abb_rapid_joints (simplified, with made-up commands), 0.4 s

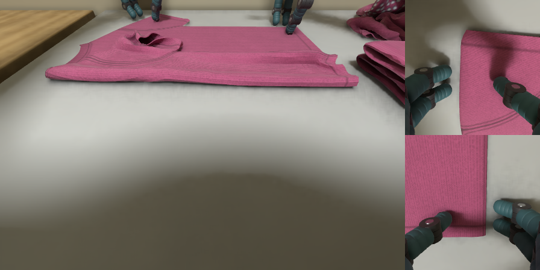R joints 89 45 -52 70 73 -96 41, 611 -186 17, -1 0 -100, 100 -1 -1, 45, tips 0 -32 145, 12 31 146, -12 31 147. L joints 105 31 -75 38 -91 84 -91, 676 140 21, 1 0 -100, -51 -86 0, 45, tips 0 32 145, 12 -30 147, -12 -31 147. Torso joints 407. Base. Head 0 49. Camera 177 0 133, 66 0 -75, 0 -100 0
T_ROB_R: MoveAbsJ [88.5,44.8,-51.7,70.1,73.1,-96.0,40.5], v10, fine, tool0;
T_ROB_R: g_MoveTo 45.0;
T_ROB_R: Set_thumb [0.0,-31.5,145.4];
T_ROB_R: Set_index [11.5,30.7,146.3];
T_ROB_R: Set_middle [-11.5,30.5,146.7];
T_ROB_L: MoveAbsJ [105.4,31.4,-75.4,38.0,-90.7,84.3,-91.4], v10, fine, tool0;
T_ROB_L: g_MoveTo 45.2;
T_ROB_L: Set_thumb [0.0,31.8,145.3];
T_ROB_L: Set_index [11.5,-30.5,146.7];
T_ROB_L: Set_middle [-11.5,-30.6,146.7];
Set_torso [407.5];
Set_base [0.0,0.0,0.0];
Set_head [-0.1,48.7];

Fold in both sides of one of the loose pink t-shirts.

T_ROB_R: MoveAbsJ [88.3,44.5,-51.9,69.6,72.9,-95.6,40.3], v10, fine, tool0;
T_ROB_R: Set_thumb [0.0,-31.4,145.5];
T_ROB_R: Set_index [11.5,31.0,146.4];
T_ROB_R: Set_middle [-11.5,31.2,146.4];
T_ROB_L: MoveAbsJ [104.9,30.8,-75.5,37.0,-90.9,83.6,-91.8], v20, fine, tool0;
T_ROB_L: g_MoveTo 45.6;
T_ROB_L: Set_thumb [0.0,31.9,145.3];
T_ROB_L: Set_index [11.5,-31.2,146.5];
T_ROB_L: Set_middle [-11.5,-30.7,146.6];
Set_head [0.1,48.6];
